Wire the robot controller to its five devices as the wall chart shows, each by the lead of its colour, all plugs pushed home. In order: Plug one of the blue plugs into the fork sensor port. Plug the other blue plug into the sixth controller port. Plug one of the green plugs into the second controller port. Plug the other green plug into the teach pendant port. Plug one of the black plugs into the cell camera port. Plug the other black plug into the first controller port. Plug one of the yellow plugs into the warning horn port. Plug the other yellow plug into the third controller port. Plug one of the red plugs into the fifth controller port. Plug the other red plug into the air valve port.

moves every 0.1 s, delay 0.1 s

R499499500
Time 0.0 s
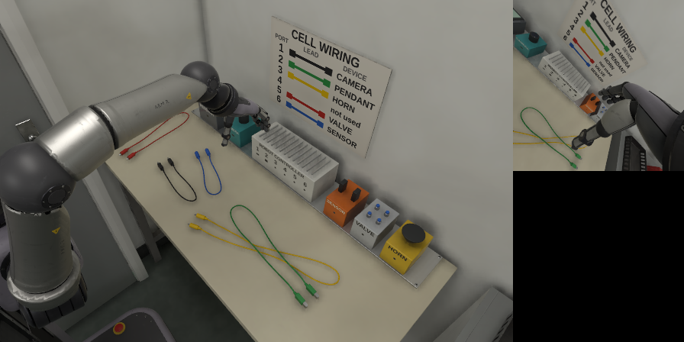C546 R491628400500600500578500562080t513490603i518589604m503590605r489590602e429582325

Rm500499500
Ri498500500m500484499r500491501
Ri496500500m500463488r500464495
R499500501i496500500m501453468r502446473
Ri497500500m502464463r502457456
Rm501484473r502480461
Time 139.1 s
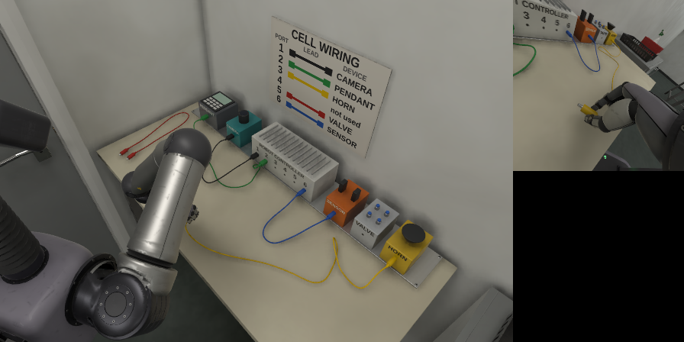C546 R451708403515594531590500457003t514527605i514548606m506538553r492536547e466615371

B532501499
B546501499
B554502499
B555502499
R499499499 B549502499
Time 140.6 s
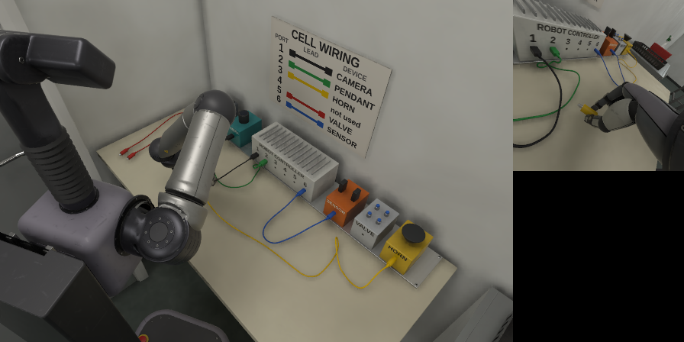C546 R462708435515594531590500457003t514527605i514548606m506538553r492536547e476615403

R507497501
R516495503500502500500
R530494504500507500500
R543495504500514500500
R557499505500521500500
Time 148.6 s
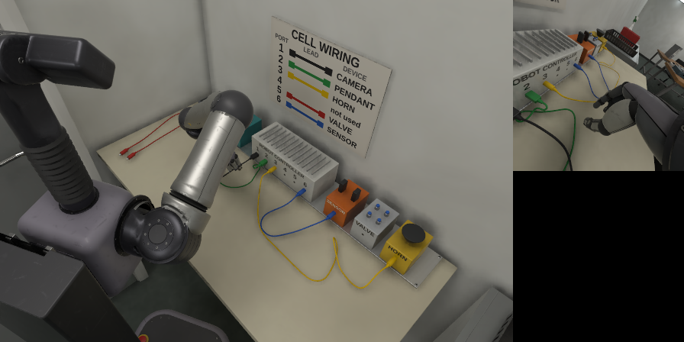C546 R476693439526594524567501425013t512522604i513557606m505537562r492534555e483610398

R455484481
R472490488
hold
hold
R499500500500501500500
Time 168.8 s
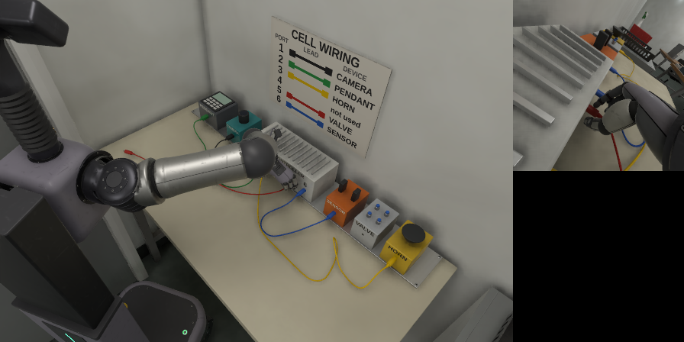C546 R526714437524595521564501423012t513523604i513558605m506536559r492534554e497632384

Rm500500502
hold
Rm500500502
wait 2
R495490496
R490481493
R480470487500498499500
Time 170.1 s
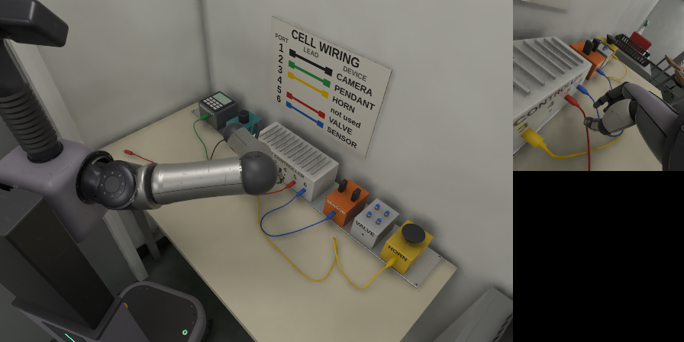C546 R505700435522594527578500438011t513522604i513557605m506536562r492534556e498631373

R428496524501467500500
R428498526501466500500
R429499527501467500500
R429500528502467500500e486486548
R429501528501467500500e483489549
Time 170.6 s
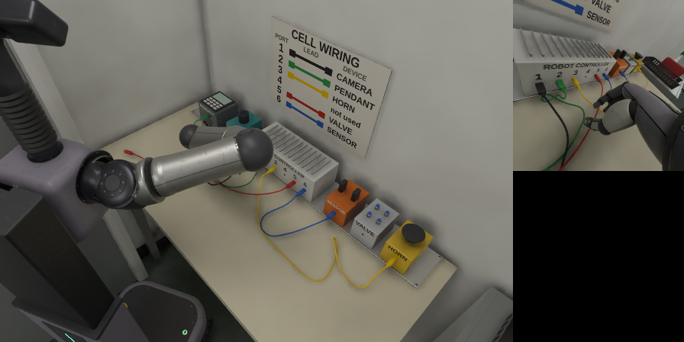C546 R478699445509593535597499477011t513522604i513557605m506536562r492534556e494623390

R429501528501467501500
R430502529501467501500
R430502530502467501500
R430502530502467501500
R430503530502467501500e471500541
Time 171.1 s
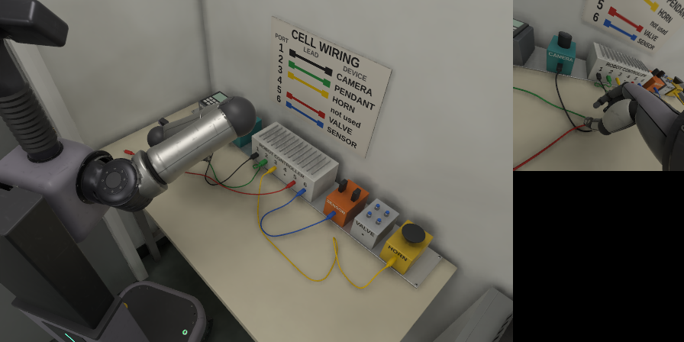C546 R445700459489592537596499529011t513522604i513557605m506536562r492534556e484620411

R430504531501467501500e469503538
R430505531501467501500e469505535
R430506532501467501500
R431507532502467502500
R431510532502468502500
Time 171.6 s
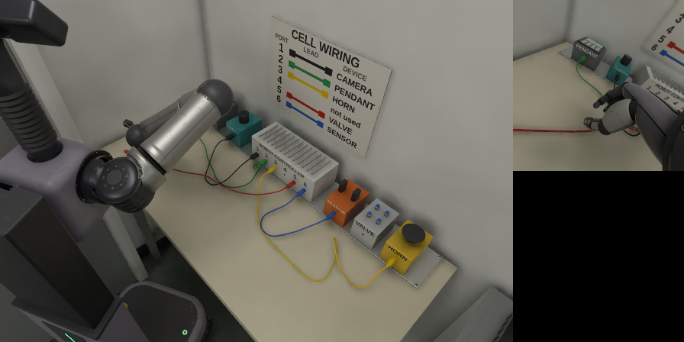C546 R418702470474592530574500567011t513522604i513557605m506536562r492534556e470621426

R433514531501469502500
R440518528501474501500
R450521524501480501500e473521520
R464522517501488501500
R477521511
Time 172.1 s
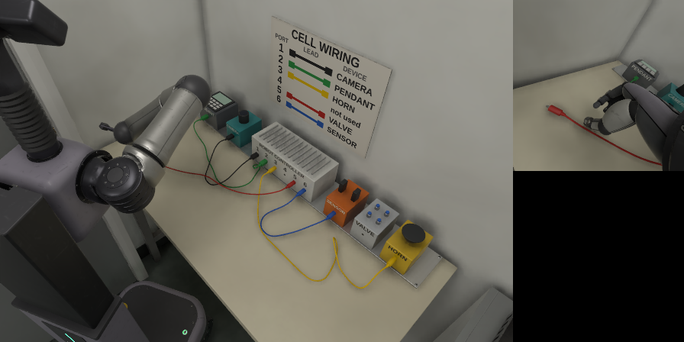C546 R390710482462591517542500591011t513522604i513557605m506536562r492534556e456628436

R488517507
R494512504
R497506502
hold
hold
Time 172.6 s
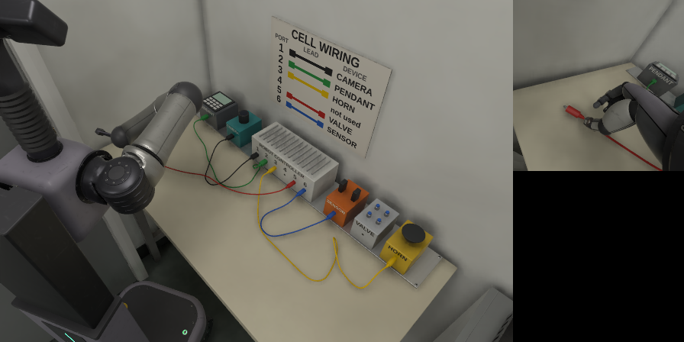C546 R387715484462591517541500591011t513522604i513557605m506536562r492534556e453632438

hold
hold
R495502502500499500500
R490504504
R486509506
R485512507500499500500
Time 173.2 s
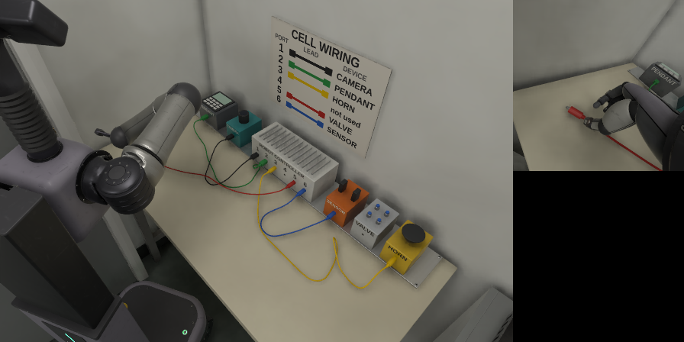C546 R385717485462591517540500592011t513522604i513557605m506536562r492534556e451634439

R488515506
R491517504
R495514502
R497511500
hold
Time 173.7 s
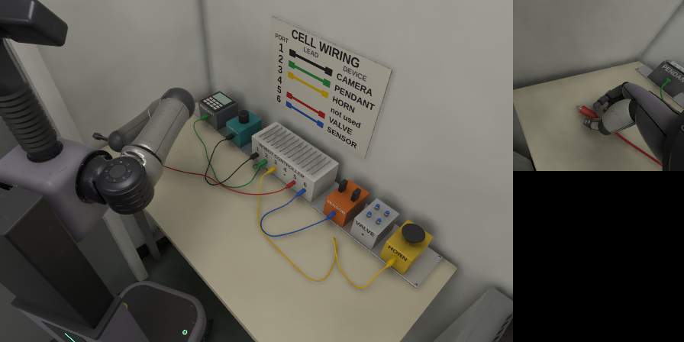C546 R381723487461591517540500592011t513522604i513557605m506536562r492534556e447639441

R499503499
hold
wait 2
Rt500504500i500495500
hold
Ri500495500
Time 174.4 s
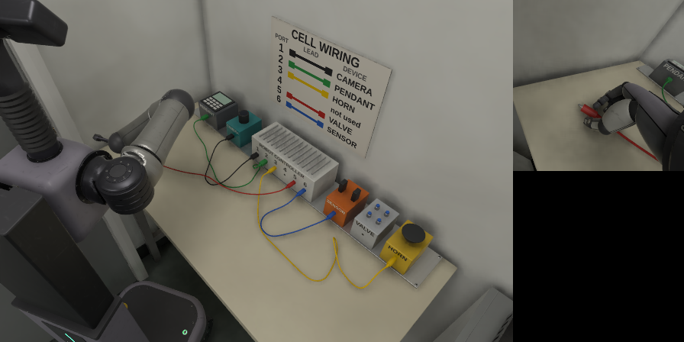C546 R381723487461591517540500592008t513525604i513554606m506536562r492534556e447640441

Rt499504500i500494500
hold
Rt500504500i501494500
Rt500504499i501494498
Rt501513495i503485494m500500498r500500498
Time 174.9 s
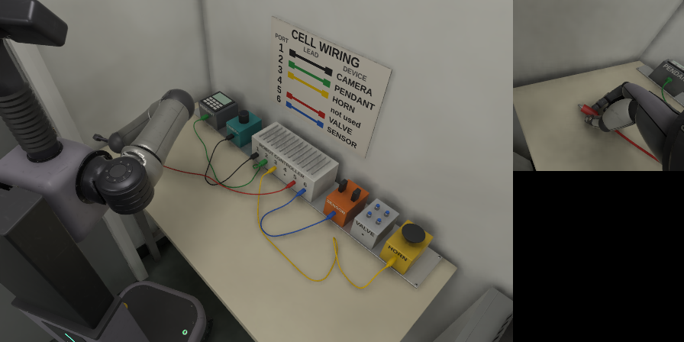C546 R381723487461591517540500592003t513527605i513550606m506536562r492534556e447639441

Rt502521491i504478489m500500497
Rt502523490i504478489r500500497
Rt503524490i504478489m500500497
Rm500500497r500500498
Rt502523491r500500498
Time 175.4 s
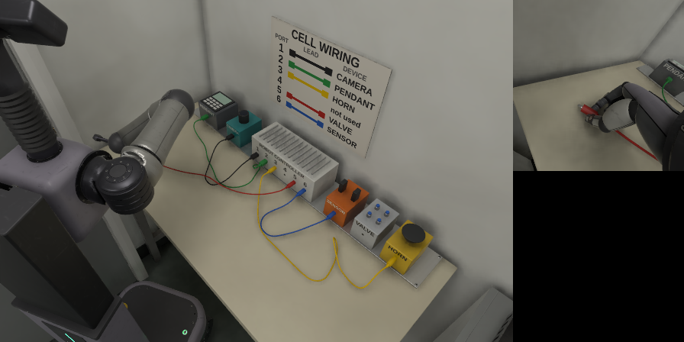C546 R381724487461591517540500592002t513528604i513548605m506536557r492534551e447640441

Rm500500497r500500498
hold
Rm500500498r500500498
R499499500
R500494500m500501498r500501498
R500487500t502520492i503481492r500501498
R503475499t502514496i502488496
R508466497t502511497i501491497r500501499
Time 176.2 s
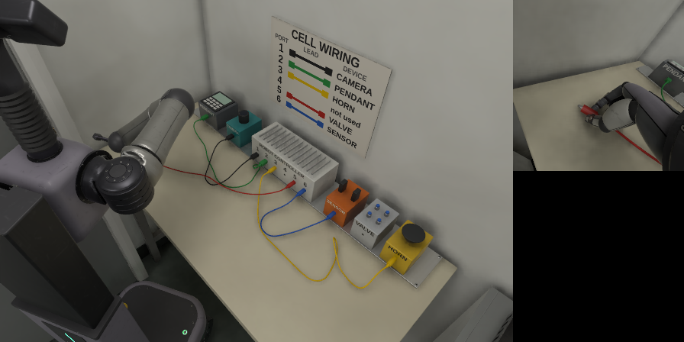C546 R381721487461591517540500592002t513528604i515548606m506538553r492535548e447637441

R522462493500505500500i499490496e523472489
R534464488500511500500i501489496r500501499e530474485
R541472485500518500500
R541481485500524500500t502514495i502487495
R537488486500527500500t502516494i503485494
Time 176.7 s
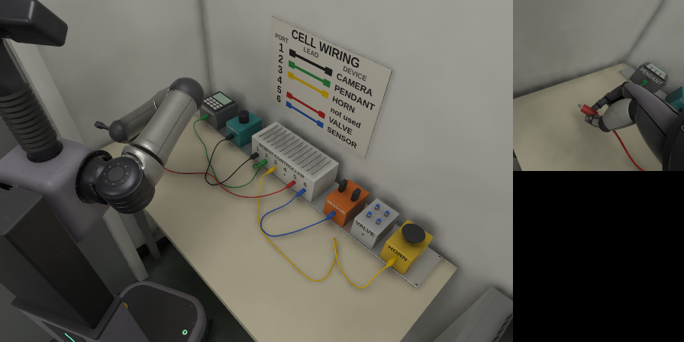C546 R393707483464591522552500586003t513528604i513549606m506538553r492536547e458627435

R532492489500528500500t502518493i503483493
R523495491500523499500t503520492i504480491
R515497494500517499500t503522491i504478490
R507499496500510499500t503520492i504480491
Rt501513495i502487495
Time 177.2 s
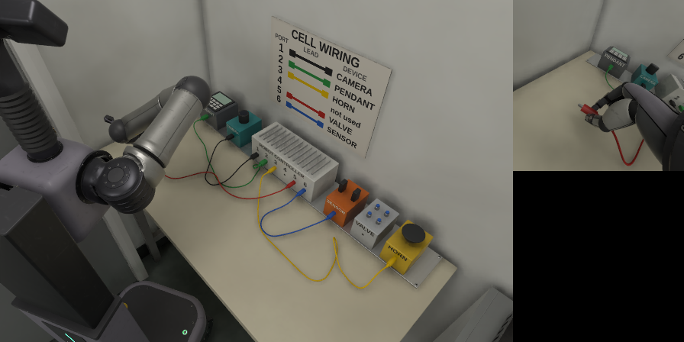C546 R405704479473591533578500563002t513528604i513549605m506538553r492536547e459626434

R500500499t501510497i502490497
hold
Ri502489496
hold
B500500497
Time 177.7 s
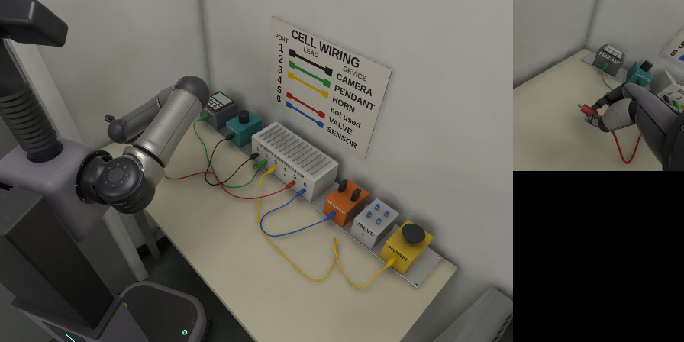C546 R405705479474591533579500562003t513528604i514549606m506538553r492536547e459626434

B500500487
B500500473
B500500459
B500500447
B500500437
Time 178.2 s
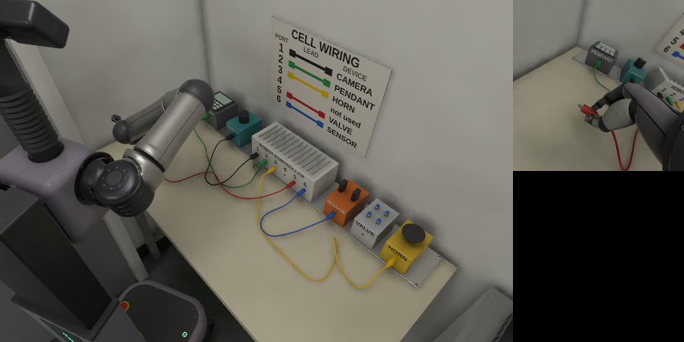C546 R415705477477591536584500554003t513527604i514549606m506538553r492536547e466626426

B500500430
B500500425
B500500423
B500500425
B500500430
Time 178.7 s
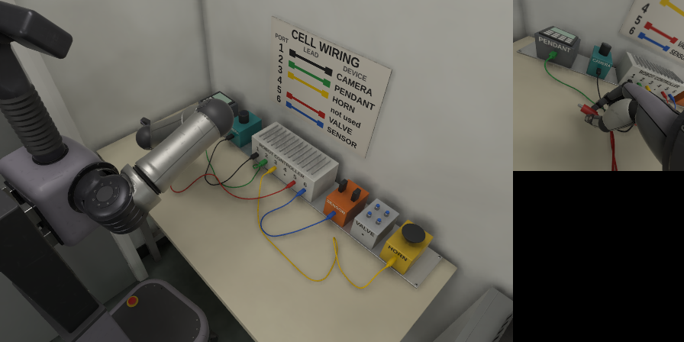C546 R444705464488591541596500528003t513527604i514549606m506538553r492536547e478626402

B500500438
B500500448
B500500460
B500500474
B500500488
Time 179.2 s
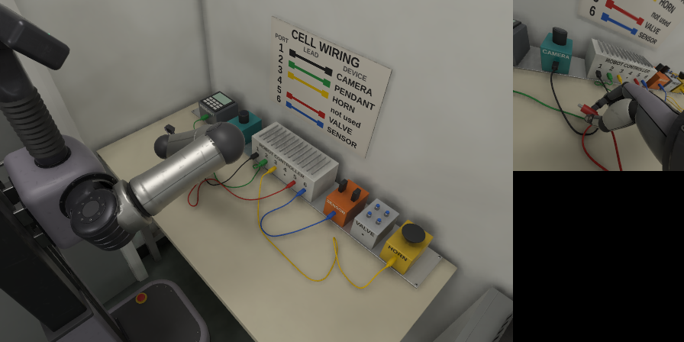C546 R460705452496591542599500511003t513527604i514549606m506538553r492536547e482626386

hold
hold
B500500500
R500499499
R505498496
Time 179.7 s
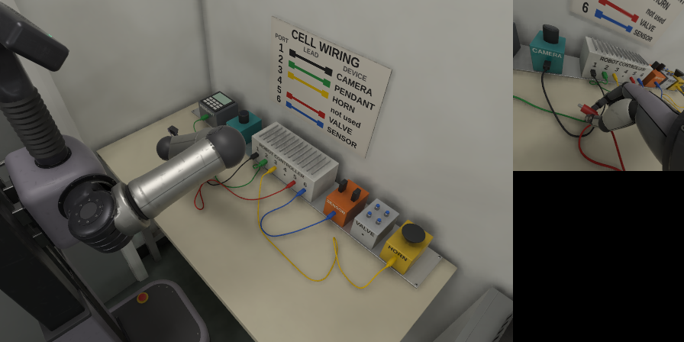C546 R460705452496591542599500510003t513527604i514549606m506538553r492536547e482626385

R511496491
R522494483500501500500
R531492474500502500500
R542492464500506500500
R550493457500509500500
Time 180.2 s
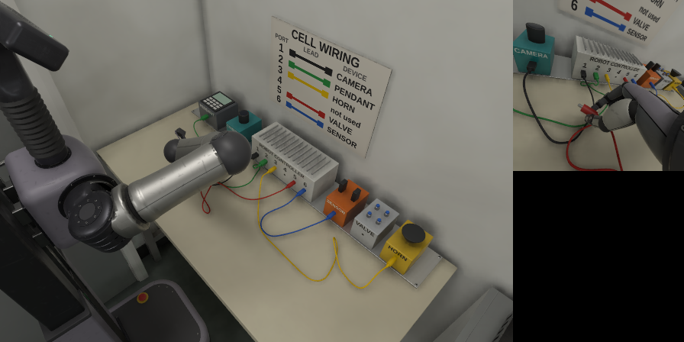C546 R470702444497591542600500508003t513527604i514549606m506538553r492536547e487622374

R554496452500513500500t502512496i501490496e515496442
R555498451500515500500e512500441
R555500450500517500500e508503442
R555501450499518500500e504503444
R555501450499519500500
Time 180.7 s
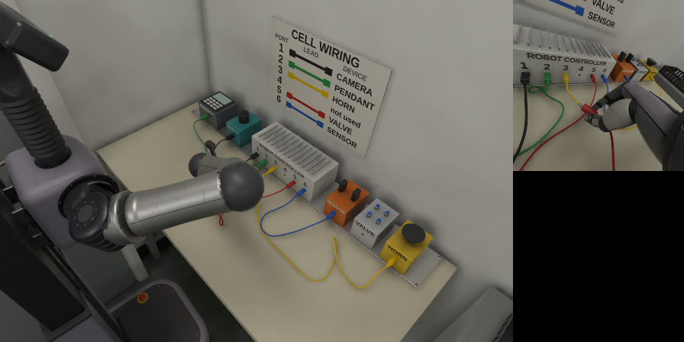C546 R497702421507591542599500484003t514528604i513549605m506538553r492536547e491622349

R554502450499519500500
R554502451500519499500
R554503451500519499500
R555503451500519499500
R555504451499519500500e493512468
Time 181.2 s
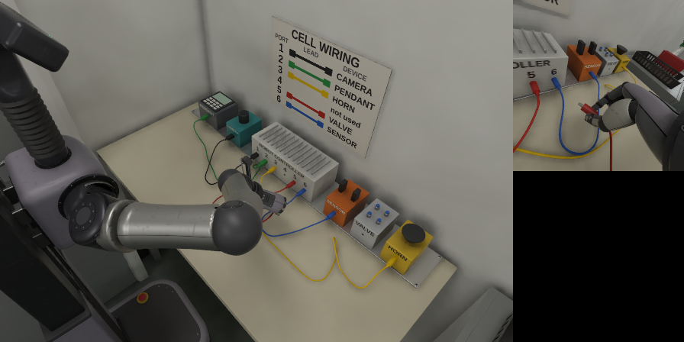C546 R518703402517591539591500460003t514528604i513549605m506538553r492536547e489624330

R556505452499520500500
R556507453499520500500
R558508455500520499500t500512496i502488496
R558510457500520499500t500514495i502486495
R555513465500517499500t501517494i503483494
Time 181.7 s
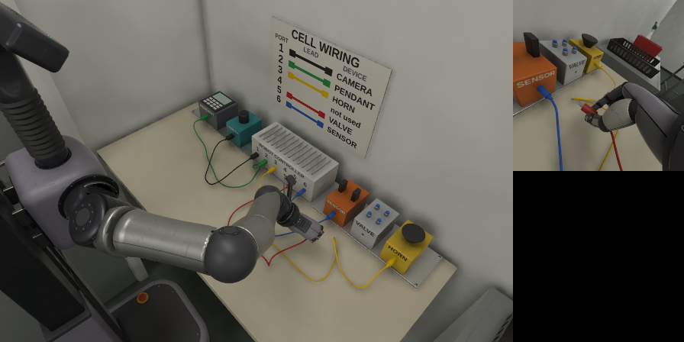C546 R543706381527591532576500435002t514528604i513549605m506538553r492536547e488628323

R549515475500514499500t501519493i503481492
R538517488500509500500t502521492i504479491
R527516497t502523490i502477488
R516512503t505522490i498477488
R509508504t507522490
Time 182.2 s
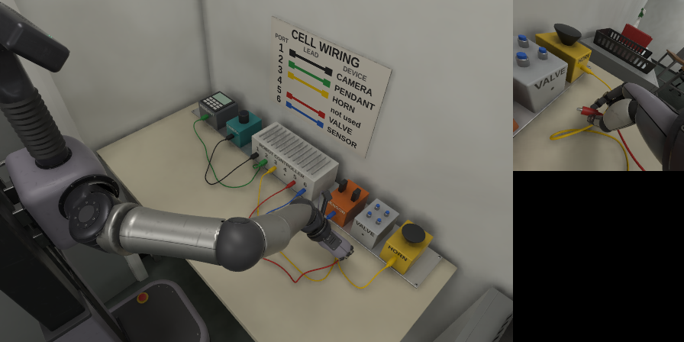C546 R560714375531591528567501426001t510529604i515549606m506538553r492536547e491632332

Rt507517494i502483493
R501501502t507510497i500490496
hold
hold
Rt501510497
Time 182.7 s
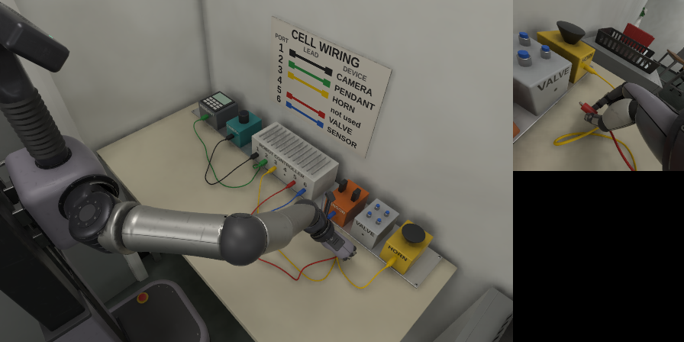C546 R561714376531591528567500426002t516528604i513550605m506538553r492536547e492632333

hold
Rt499511497
hold
R499499500
hold
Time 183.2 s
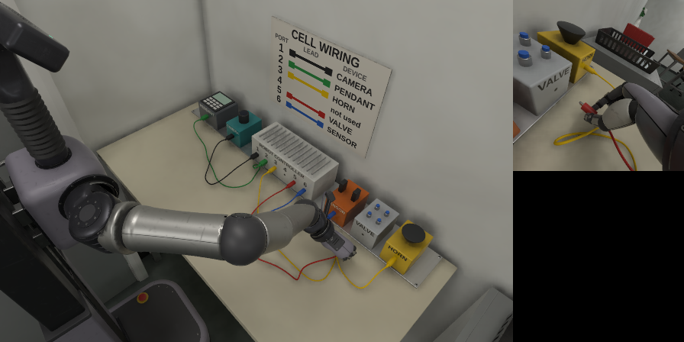C546 R561714376531591528567500426003t515528605i513549605m506538553r492536547e492632333

hold
R502498502499497500500
R506498505498493501500
R510498509498489501500t499511496
R512498512498488501500
R512498512498491501500
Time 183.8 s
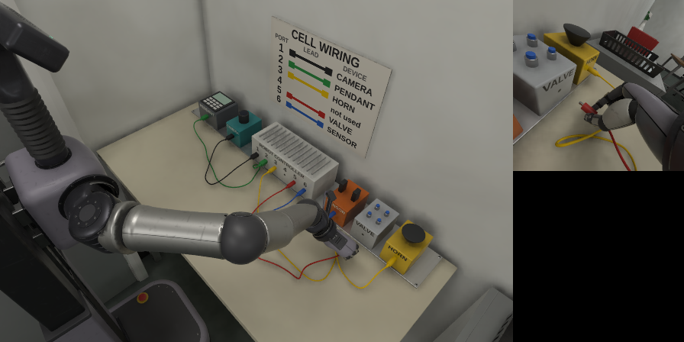C546 R563714378528592529573500431003t515528604i513550605m506538553r492536547e492632335

R510498511499494501500
R507498509
R504498506
R502498503
hold
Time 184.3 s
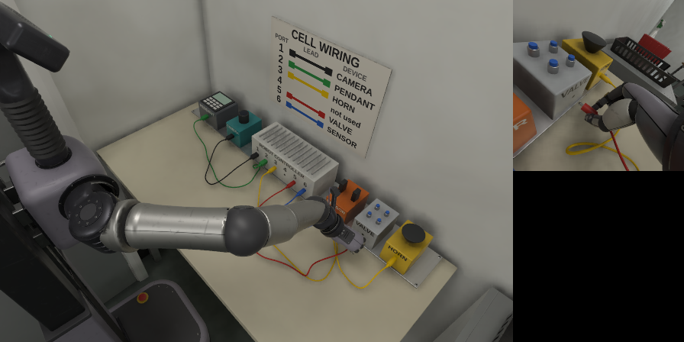C546 R567714382525592530577500437003t514528604i513550605m506538553r492536547e493633339

hold
hold
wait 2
Rt499511496
hold
hold
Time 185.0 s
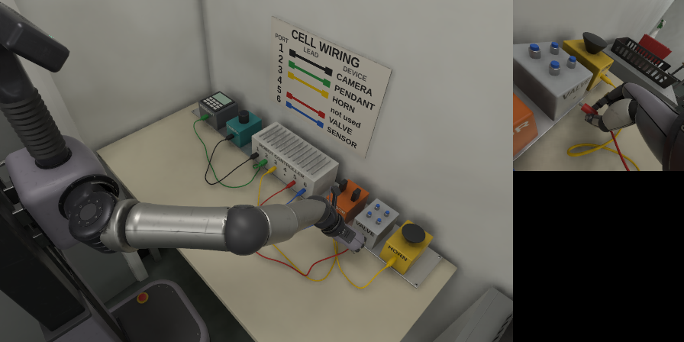C546 R567714382525592530577500437003t513528604i513550605m506538553r492536547e493633339

hold
R500500501501503498500
R500500502503506497500
R501500504
R502499504502504499500
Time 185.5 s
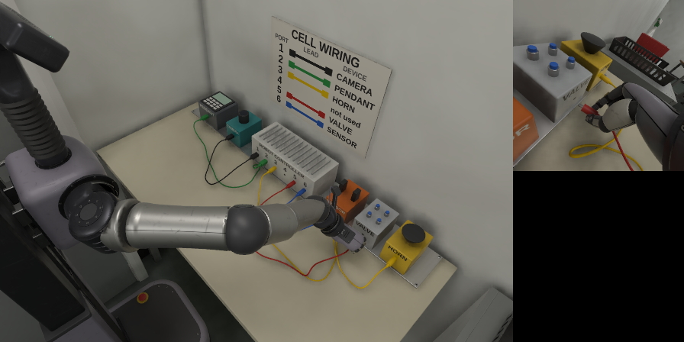C546 R568714382528591531574500433003t513528604i513550605m506538553r492536547e493633340

R503499504
R503499504
R503499504
R503498504
R504498504
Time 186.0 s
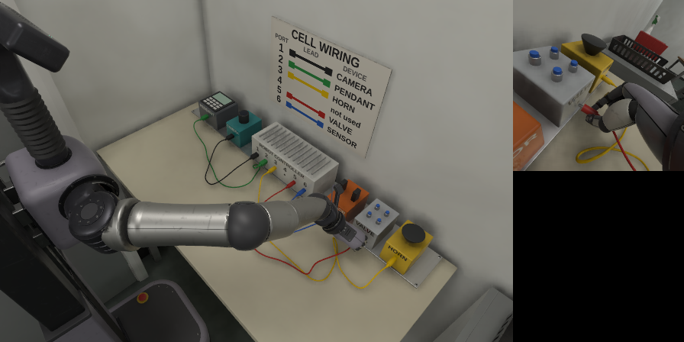C546 R570714384529591531573500432003t513528604i513550605m506538553r492536547e493634342

R504498505
hold
Ri502487496
Rt503513496i503485495
Rt503516494i503482493
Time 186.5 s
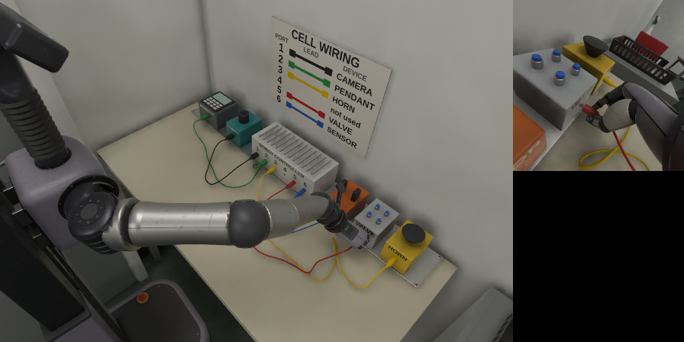C546 R571714384529591531573500432002t512529604i513550606m506538553r492536547e493635344

Rt503518493i504480491
Rt503520492i504478490
R500499503t504527487i506472485
R501499505t504528486i506471484
R502499507
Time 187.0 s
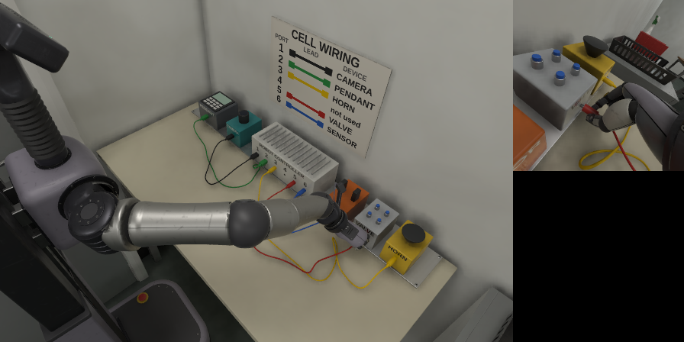C546 R571714385529591531573500432001t512530603i513550606m506538553r492536547e493635344

R502499509
R502498510
R502498511
R503498512
R503498512
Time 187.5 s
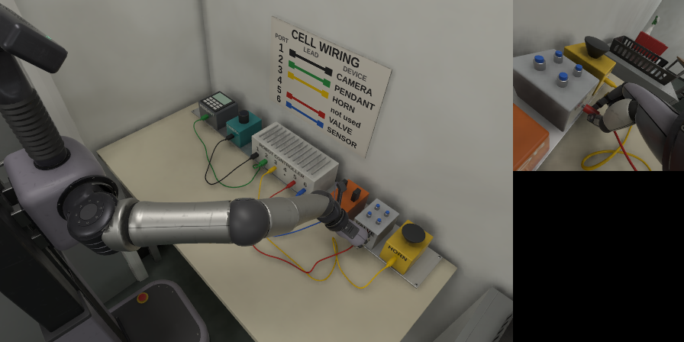C546 R571714385529591530573500431001t511531603i513550606m506538553r492536547e494635346

R503498512t507526487
R503499512
hold
R502499509
R502499509
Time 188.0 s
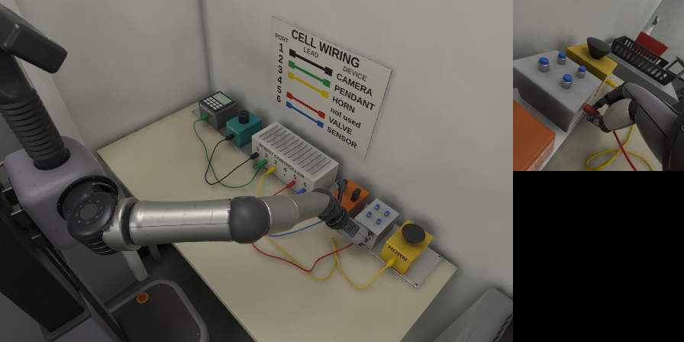C546 R572714386529591530572500431001t512531603i513550606m506538553r492536547e494636347

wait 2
R500499507
R498499505
R497499503
R496499502t504520491i505476489
R497499502t501507498i502491498
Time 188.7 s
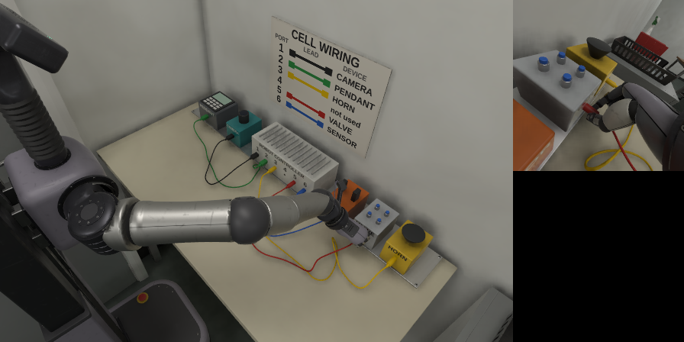C546 R571714386529591530573500431001t514530603i513550606m506538553r492536547e494635346

Rt499499500i500501500
Rt499498500i500502500
R498499502t499496500i500502499
Rt500495500i500502499
Rt500494501i500503499m500501503r500499504
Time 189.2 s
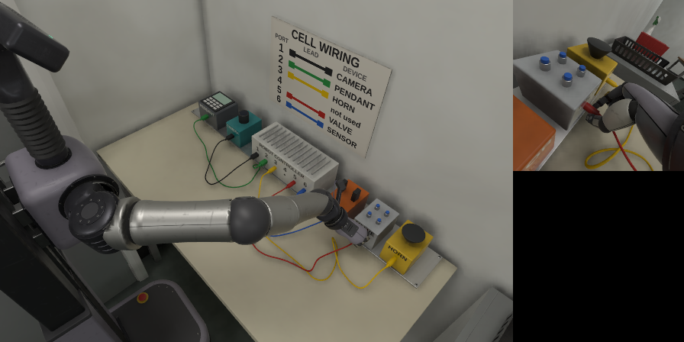C546 R571714387529591531573500432006t513528603i513555606m506538553r492536547e494635345

Rt500496501m500500505
Rr500499504
Ri500499500m500499504r500499505
Rt500499500i500499500m499500503
Rr500499504
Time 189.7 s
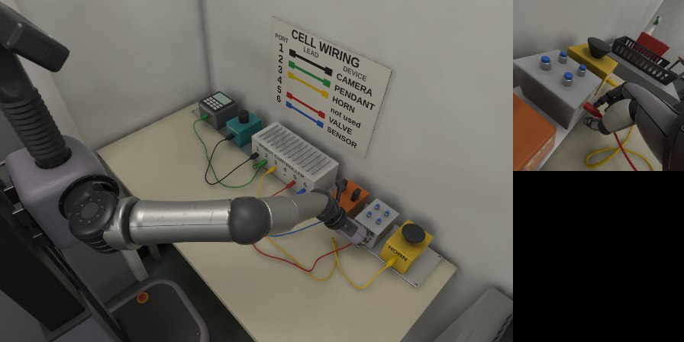C546 R571714387529591531573500432012t513523604i513557605m506537559r492534553e494635345

Rm500500502
Rm500500502
hold
R497494498
R493486495m500500501
R486476491500503499500e496486478
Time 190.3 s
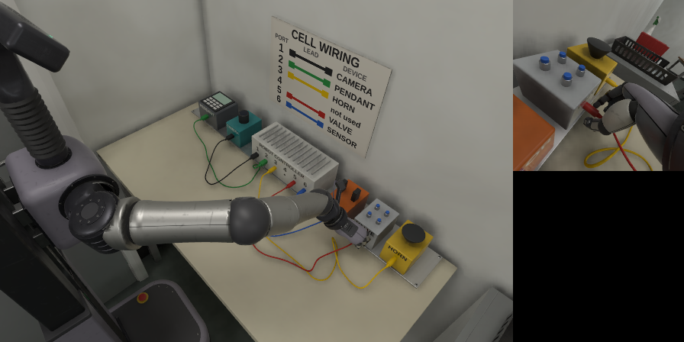C546 R570712386529591531573500432012t513522604i513557605m505537561r492533556e493634344

R477467486500506499500e493481469
R464461485500508500500e490479463
R451460487e486479457
R441461490500504500500e483484455
R436463492500502500500
